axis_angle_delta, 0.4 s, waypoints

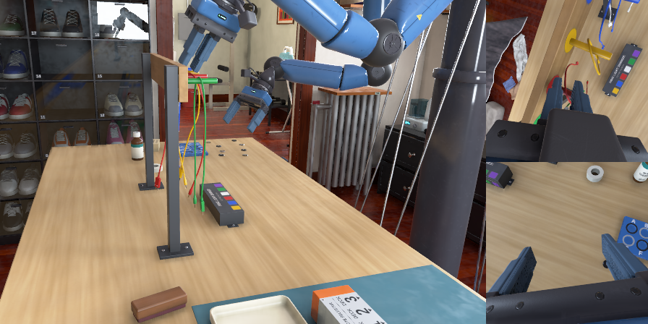R 466 -285 131, 61 26 -75, 50 -86 11, 94. L 705 132 348, 43 -25 -86, -90 -22 -38, 16. Base. Camera 877 984 407, -31 -91 -29, -95 31 3

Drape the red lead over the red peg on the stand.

left position: -3.3 0.0 2.1
base: 0.0 0.0 0.0
